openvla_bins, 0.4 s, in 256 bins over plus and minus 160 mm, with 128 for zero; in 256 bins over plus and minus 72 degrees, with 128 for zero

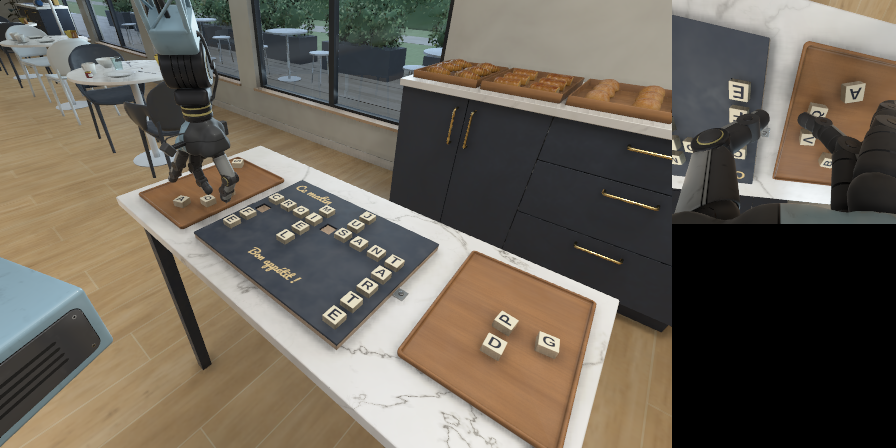R -293 -84 814, -1 81 59, -84 -33 44, 38, tips 0 -32 176, 30 121 160, 0 29 178, -30 121 161. Camera 485, 1 -81 -58

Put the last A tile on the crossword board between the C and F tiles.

59 122 152 128 114 118 63 128 129 128 128 129 128 128 129 128 128 128 128
